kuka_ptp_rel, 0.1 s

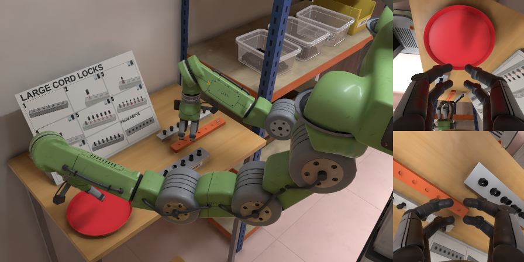R joints -14 16 37 60 119 149 16, 567 -76 65, 0 0 -100, -45 89 0, 15, tips 18 -15 131, 18 16 131, -18 16 131, -18 -15 131. L joints 23 35 25 49 144 153 -73, 607 303 104, 3 -45 -89, 100 7 0, 21, tips 18 19 146, 18 -19 146, -18 -18 146, -18 19 147. Torso joints 676. Base. Camera -24 780 943, 42 -64 -64, -81 -58 4

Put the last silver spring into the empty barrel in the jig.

R: PTP_REL {A1 2.68, A2 -0.80, A3 0.96, A4 -0.12, A5 -0.08, A6 0.10, A7 -2.76}
R: GRIP(15.0)
L: GRIP(21.5)
